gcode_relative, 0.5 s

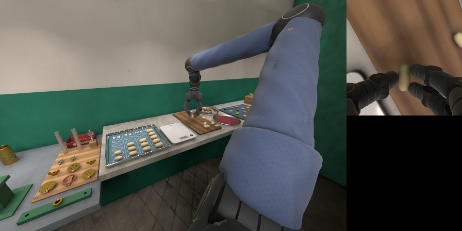R 433 -836 82, 0 -1 -100, -84 -54 0, 14, tips 0 -20 176, 15 16 178, -15 17 178. Base. Head -56 22. Camera 103 -84 405, 52 -77 -38, -83 -56 0

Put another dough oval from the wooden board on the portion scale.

G91 G1 X15.2 Y118.4 Z0.5 A0.1 B-0.1 C-15.5 S0.0
